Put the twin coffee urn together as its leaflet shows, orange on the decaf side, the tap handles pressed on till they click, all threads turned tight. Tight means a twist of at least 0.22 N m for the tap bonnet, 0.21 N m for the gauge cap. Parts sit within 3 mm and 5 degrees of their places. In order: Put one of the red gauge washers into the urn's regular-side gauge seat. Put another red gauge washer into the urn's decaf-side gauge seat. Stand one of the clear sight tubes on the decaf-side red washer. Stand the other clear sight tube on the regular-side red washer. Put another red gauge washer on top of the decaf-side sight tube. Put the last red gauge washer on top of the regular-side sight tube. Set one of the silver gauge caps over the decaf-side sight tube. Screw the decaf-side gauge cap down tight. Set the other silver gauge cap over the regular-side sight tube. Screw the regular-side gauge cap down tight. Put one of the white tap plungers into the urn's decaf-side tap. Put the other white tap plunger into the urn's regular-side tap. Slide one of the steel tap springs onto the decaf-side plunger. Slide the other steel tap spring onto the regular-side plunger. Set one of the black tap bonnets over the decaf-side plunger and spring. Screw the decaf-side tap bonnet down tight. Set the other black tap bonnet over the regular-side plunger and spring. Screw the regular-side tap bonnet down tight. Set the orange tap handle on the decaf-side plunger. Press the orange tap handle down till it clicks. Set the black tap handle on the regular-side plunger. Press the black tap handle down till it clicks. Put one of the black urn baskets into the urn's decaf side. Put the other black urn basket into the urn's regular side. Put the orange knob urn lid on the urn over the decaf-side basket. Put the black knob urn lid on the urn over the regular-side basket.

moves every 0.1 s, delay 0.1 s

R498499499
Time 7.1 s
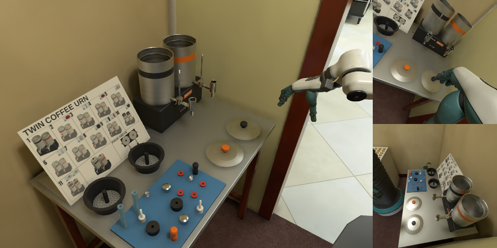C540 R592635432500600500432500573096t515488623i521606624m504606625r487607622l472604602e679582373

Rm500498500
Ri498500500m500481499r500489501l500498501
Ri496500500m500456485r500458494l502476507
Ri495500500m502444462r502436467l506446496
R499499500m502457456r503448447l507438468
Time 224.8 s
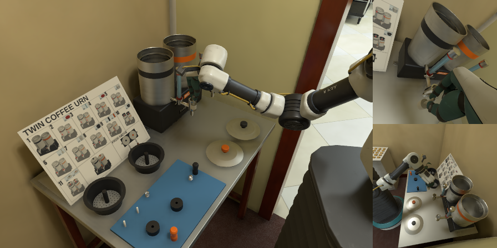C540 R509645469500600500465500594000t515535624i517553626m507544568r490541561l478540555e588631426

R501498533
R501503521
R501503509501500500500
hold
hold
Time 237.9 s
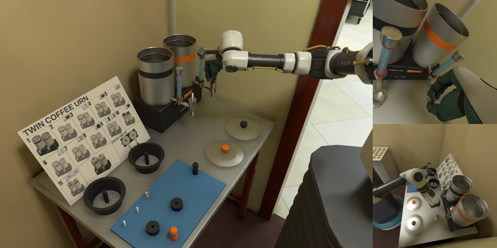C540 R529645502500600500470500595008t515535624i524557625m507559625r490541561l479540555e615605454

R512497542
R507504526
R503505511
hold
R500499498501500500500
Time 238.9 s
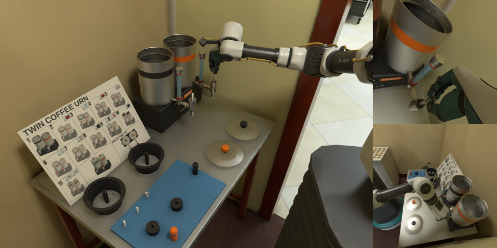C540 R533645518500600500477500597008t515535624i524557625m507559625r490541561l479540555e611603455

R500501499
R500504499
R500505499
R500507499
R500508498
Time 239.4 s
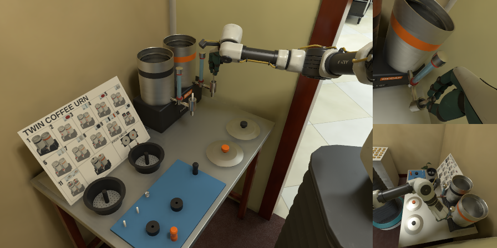C540 R533648519500600500477500597008t515535624i524557625m507559625r490541561l479540555e610605454

R500511498
R500514499
R500515499
R501513498
R501507498
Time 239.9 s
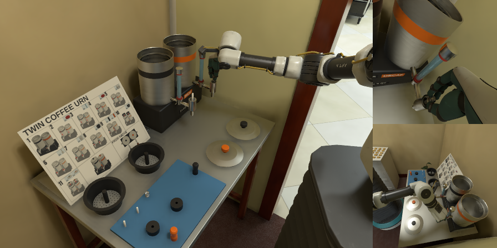C540 R533655519500600500477500597008t515535624i524557625m507559625r490541561l479540555e609609452

hold
hold
hold
R500498499t500502499i500499499m500499499
Rt500501500i500499500m500499500
Rt500498500i500502500m500502500
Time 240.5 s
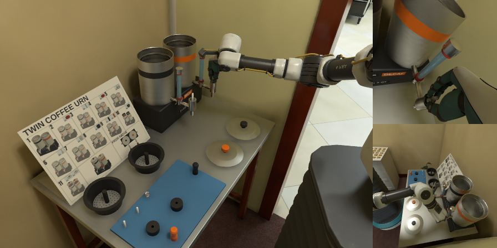C540 R533656519500600500477500597009t515534624i524557625m507559625r490541561l479540555e609611451

Rt500496500i500505500m500505500
Rt500492500i501511500m500509500r500500501l500500501
Ri500509500m500507500r500500502l500500502
Rr500499503
Rt500499500i499501500r500499503l500500502
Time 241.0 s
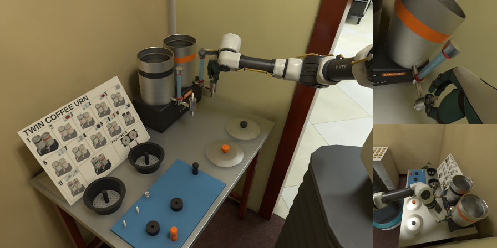C540 R533656519500600500477500597026t515527625i525567625m507567625r490541563l479540557e608611451

Rr500500502l500500502
Rr500500502
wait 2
Rl500499501
hold
R501493499
R501483498
R500475494l501500500
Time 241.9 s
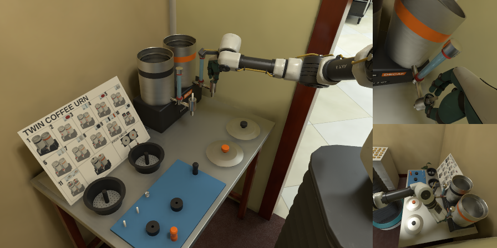C540 R533656519500600500477500597026t515526624i524568625m507568625r490540566l478539560e609610451

R499471487
R498475472
R497483453
R496493436
R495498428
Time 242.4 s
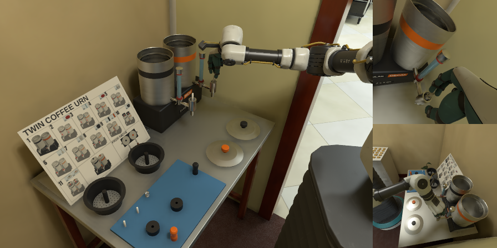C540 R532645509500600500477499597026t515526624i524568625m507568625r490540566l479539560e615602456

R493503426
R489506427
R485509431
R480511435
R477514439500499499500
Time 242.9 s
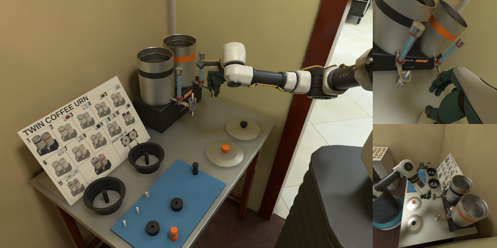C540 R528647475499600500477499597026t515526624i524568625m507568625r490540566l479539560e612622442

R471517440500493499500
R467520439500486499500
R463522441500477500500
R462524445500471500500
R462524451500467500500
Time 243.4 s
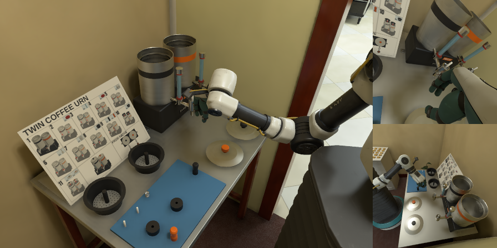C540 R514656446500600500461500592026t515526624i524568625m507568625r490540566l479539560e594643406

R462524455499465500500
R463524459499464501500
R463524461499464501500
R462524461500465501500
R461525461500465501500
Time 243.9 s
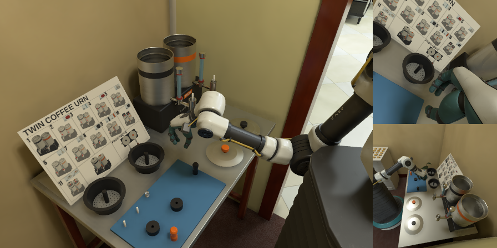C540 R496668425501600500417501556026t515526624i524568625m507568625r490540566l479539560e588645390

R460527459500465501500
R459530458499467501500
R460531459499471501500
R464531463499477501500
R474527474500487501500
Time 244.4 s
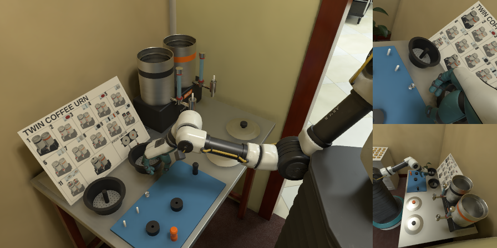C540 R476683405501600500400501503026t515526624i524568625m507568625r490540566l479539560e576640383

R485520484500495501500
R495511493
hold
hold
hold
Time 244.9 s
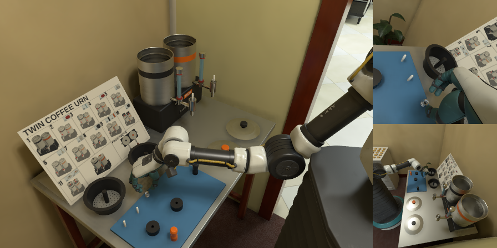C540 R468691397500600500400500491026t515526624i524568625m507568625r490540566l479539560e569636381

hold
hold
R500506499
R501513500
R501519500
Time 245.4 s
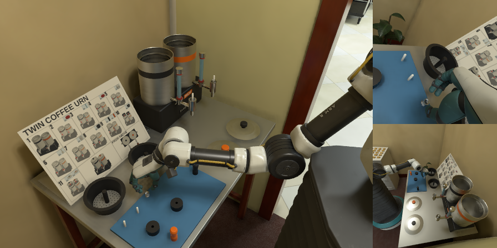C540 R468693397500600500400500491026t515526624i524568625m507568625r490540566l479539560e569636381

R501517500
R501511499
hold
hold
hold
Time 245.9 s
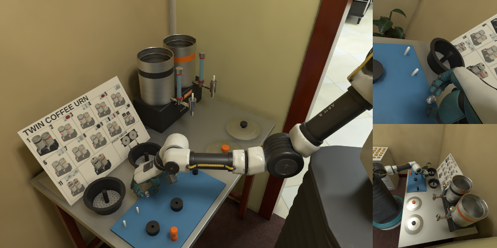C540 R469699398500600500400500491026t515526624i524568625m507568625r490540566l479539560e568636381

Rt500505500i500495500m500495500
hold
Rt500505500i500494500m500495500
Rt500505500i500494500m500495500
Rt500505500i500494500m500495500
Rt500505500i500494500m500495500
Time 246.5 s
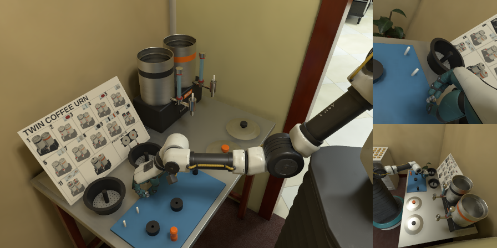C540 R469699398500600500400500491013t515533625i524560626m507561625r490540566l479539560e568636381

Rt500503500i500494500m500495500
Ri499498499m500499499
Rt501506498i499498499m499498499r500500498l500501498
Rr500500497l500500498
Rl500500497
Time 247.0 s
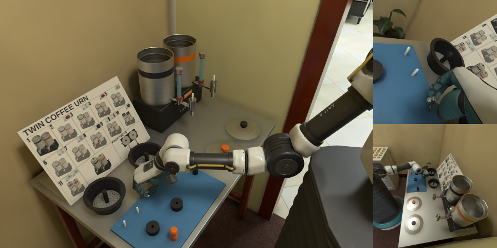C540 R469699398500600500400500491009t515534625i524558626m506559625r491540565l479539559e568636381

Ri499497499m500498499r500500497l500500498
hold
hold
R501490501t500504499r499501499l500501499
R504481505
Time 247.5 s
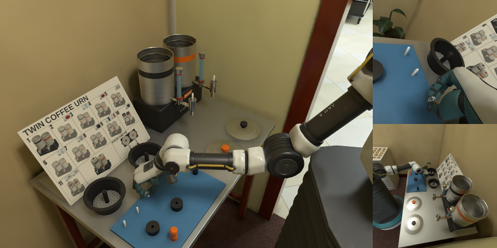C540 R469699398500600500400500491008t515535624i524558626m506559625r491540562l479539556e568636381

R509470518500505500500
R517465532500512500500
R522461545500519500500
R526462550500524500500
R526463554500529500500
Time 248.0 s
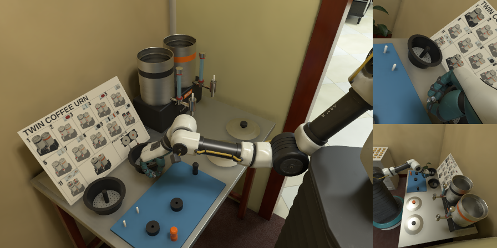C540 R475685411500600500400500509008t515535625i523558626m506558625r490541561l478540555e574640386

R526464554500532500500
R525465552500534499500
R525466552500535499500
R525466552500535499500
R525465552500534500500
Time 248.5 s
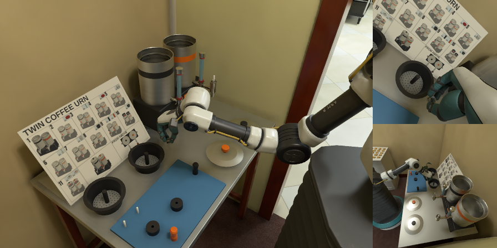C540 R487668437500600500419500559008t515535625i523558626m506558625r490541561l478540555e581641398

R526464553501534500500
R526464555501533500500
R526464555500530499500
R526465555500526499500
R526469553500520499500
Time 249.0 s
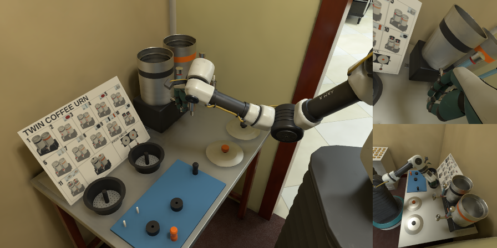C540 R500652464499600499461500592008t515535625i523558626m506558625r490541561l478540555e580635414

R525475548500514499500
R519486536
R513496524501502500500
R507501511
hold
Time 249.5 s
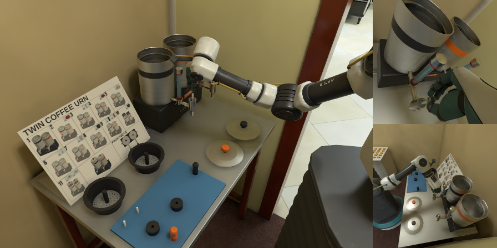C540 R509645483500600500477500597008t515535625i523558626m506558625r490541561l478540555e584626430

hold
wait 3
R501499499
hold
hold
hold
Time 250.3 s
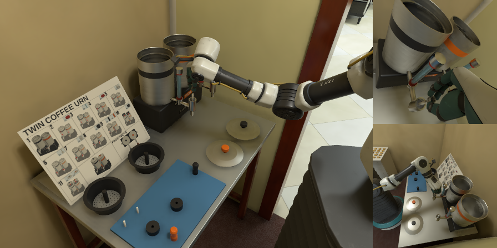C540 R509646484500600500477500597008t515535625i523558626m506558625r490541561l478540555e585626431

R500500498
R500502499
R500505499
R500506499
R500507499
R501507499
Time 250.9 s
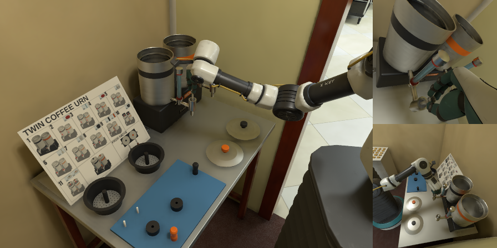C540 R508648484500600500477500597008t515535625i523558626m506558625r490541561l478540555e585627430

R501510499
R501514499
R500515499
R501513498
R501507498
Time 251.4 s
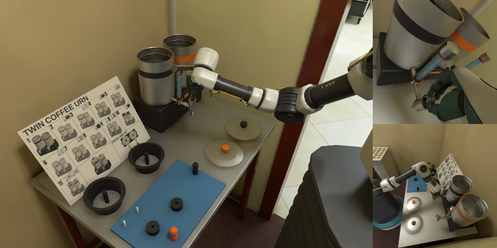C540 R508655484500600500477500597008t515535625i523558626m506558625r490541561l478540555e586629429

Rt499504499
hold
hold
hold
hold
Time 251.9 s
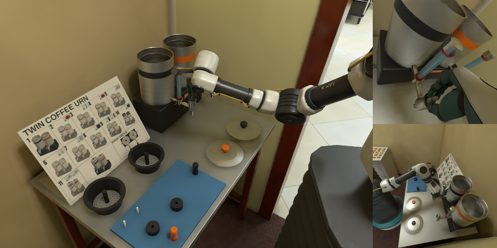C540 R509656484500600500477500597008t514535625i523557626m506559625r490541561l478540555e587629428

R500497499
hold
R500497499
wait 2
Rt501502499i500499499m500499499
Rt500499500i500499500m500499500
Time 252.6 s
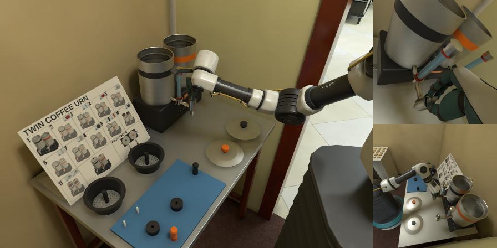C540 R508656484500600500477500597008t514535625i523557626m506559625r490541561l478540555e586629428

Rt500498500i500502500m500502500
Rt500496500i500505500m500505500
Rt500490500i500512500m500511500r500500501l500500501
Rt501481500i499518500m500519500r500500502l500499502
Ri500518500m500516500l501499503
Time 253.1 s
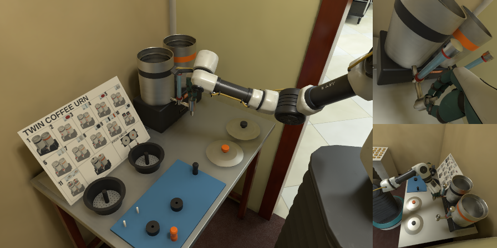C540 R508656484500600500477500597018t514530625i524562626m506564625r490541561l478540556e586629428

Rr500500502l501499503
Rr500500502
Rr500500502
hold
Rr500499501
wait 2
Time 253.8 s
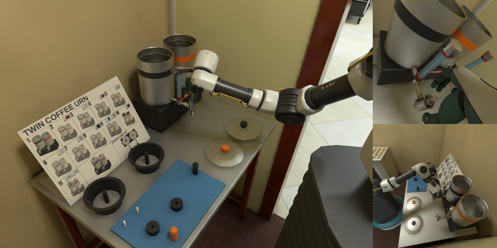C540 R508656484500600500477500597052t515513625i523580626m506580625r490540566l479539559e586629428

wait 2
R501493499
R501485499
R502475496
R504471491
R509474479500495500500
R517484462500487500500
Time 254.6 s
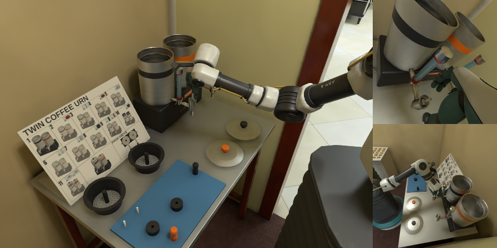C540 R509649482500600500477500597052t515513625i523580626m506580625r490540566l479539559e586628430

R521497449500478500500
R519506442499471500500
R513512442499468499500
R505516444499466499500
R497518449499466500500
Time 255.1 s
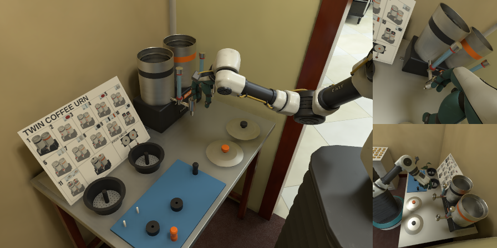C540 R517648460500600501443499582052t515513625i523580626m506580625r490540566l479539559e604633430

R492519452499466500500
R490520455500466500500
R488521456500466500500
R487521457499466500500
R486520458499467500500
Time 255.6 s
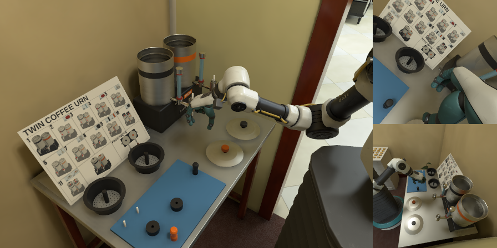C540 R514657437500600501408500539052t515513625i524580626m506580625r490540566l479539559e610640420

R485521459499467501500
R484522458500466501500
R483523457500466500500
R482525455500466500500
R480527452499467500500
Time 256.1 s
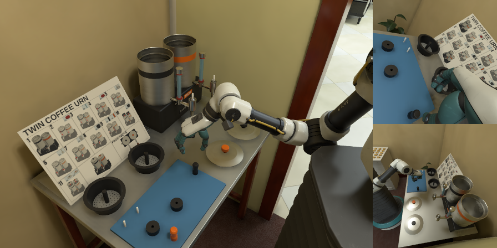C540 R507668418500600501401500484052t515513625i524580626m506580625r490540566l479539559e604645407

R479530450500468500500
R480532450500472501500
R481533452500479501500
R485530461500488500500
R490524473500495500500
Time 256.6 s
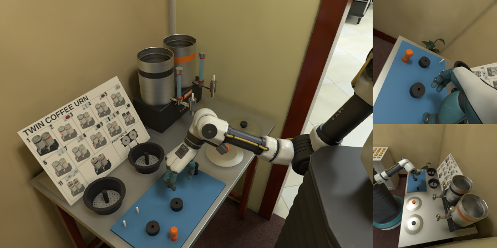C540 R497684394500600500421500439052t515513625i524580626m506580625r490540566l479539559e590646389

R496516486
hold
hold
hold
hold
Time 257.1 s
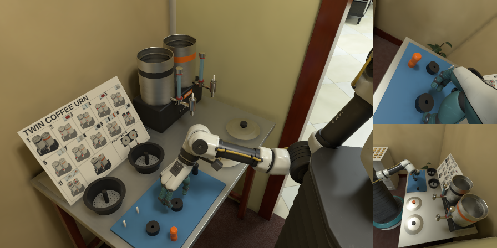C540 R494691387500600500424500435052t515513625i524580626m506580625r490540566l479539559e586645383

R500499499
hold
R500503499
R500510499
R501516499
R501519499
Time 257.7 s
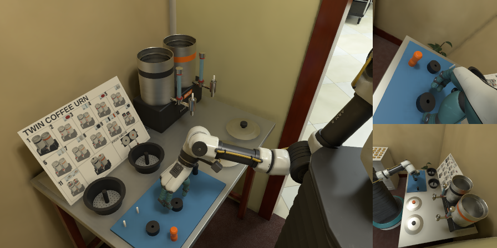C540 R494694387500600500424500435052t515513625i524580626m506580625r490540566l479539559e586645383

R501515499
hold
hold
R500498499
hold
hold
hold
R500499499
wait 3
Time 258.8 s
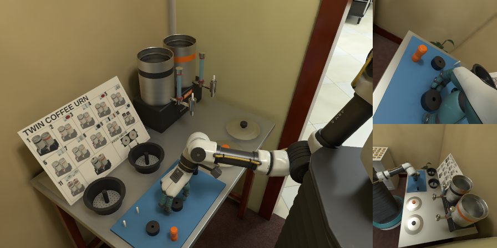C540 R494700387500600500424500435052t515513625i524580626m506580625r490540566l479539559e586645383

Rt500505500i500495500m500495500
hold
Rt500505500i500495500m500495500
Rt500505500i500494500m500495500
Rt500504500i500494500m500495500
Rt500504500i500494500m500495500
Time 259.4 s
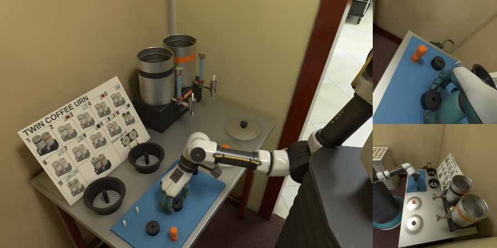C540 R494699387500600500424500435039t515519625i524573626m506573625r490540566l479539559e586645383

Rt500500499i500497500m501500500
Rt501506499i500498499m500498499
Rt501512498i499496499m500496499r500501498l500500498
Rt501517497i499494498m499493498r500500497
Rt501515497i499493498l501500497
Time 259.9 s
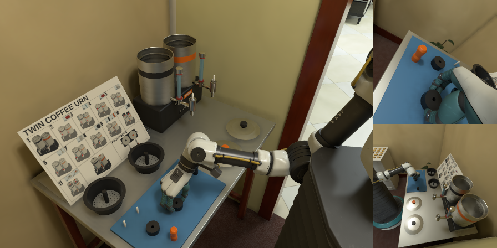C540 R494699387500600500424500435036t515520624i524571625m506571625r490540565l479539559e586645383

Rt501515497i499492498m500492498r500500497
Rr500500497l501501497
hold
Rr500500497l500500498
R500497500l500500498
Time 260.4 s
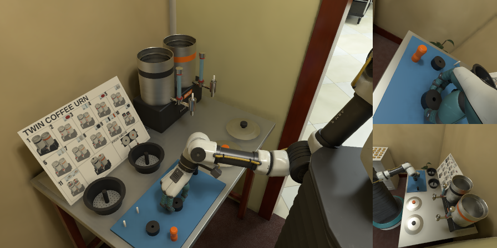C540 R494699387500600500424500435034t515521624i523570625m506571625r490540560l479540554e586645383

R501490501
R503482506r500501498l500501498
R508473519500504500500
R514468533500510500500
R519465546500516500500r500501499l500501499
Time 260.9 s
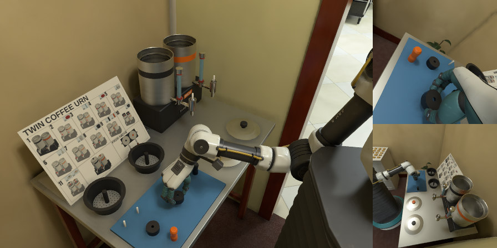C540 R496692392500600500422500438034t515521624i523570625m506571625r490541557l478541552e588645386

R522465552500521500500
R523466556500525500500
R523467557500528500500r499501499
R521469558500530500500
R520471558500531500500
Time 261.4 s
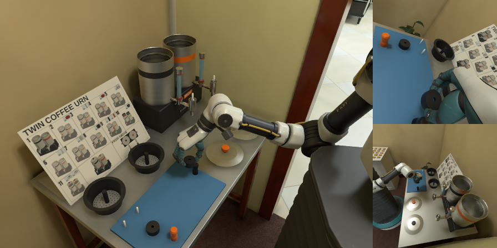C540 R506676419500600500404500473034t515521624i523570625m506571625r490542556l478541551e603645407

R519473558500532500500
R518474557500533500500
R517475557500534500500
R517476558500534499500
R516477559500533499500
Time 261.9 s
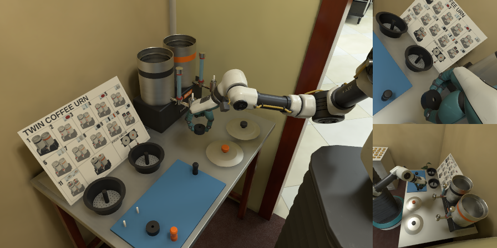C540 R515664447500600500404500527034t515521624i523570625m506571625r490542556l478542551e617632432

R516477561500534500500
R515477561501533500500
R516477562501532500500
R516478563500530500500
R516479563500528500500
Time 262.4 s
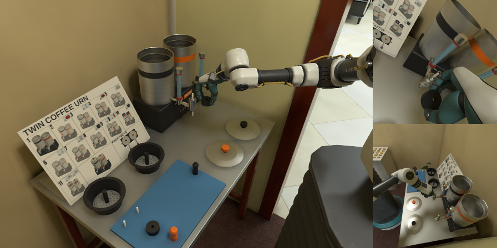C540 R523654478500600500432500573034t515521624i523570625m506571625r490542556l478542551e621611450

R516480564500525500500
R515481564501522500500
R515484561501515499500
R514489553501508499500
R511496540501503500500
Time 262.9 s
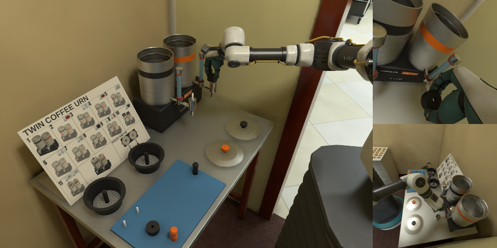C540 R530646509500600499462500592034t515521624i523570625m506571625r490542556l478542551e617599457

R507501526
R504503512500500500500
hold
hold
R500499498501500500500
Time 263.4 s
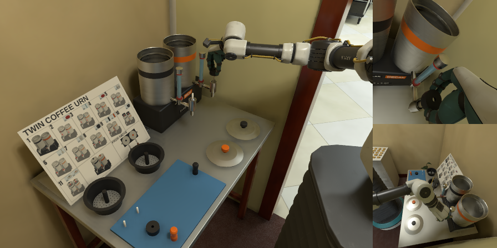C540 R533646519500600499463501593034t515521624i523570625m506571625r490542556l478542551e614599457

hold
hold
hold
R501499498
R500501498
R500504498t500515497i500493499m499492497r500501500
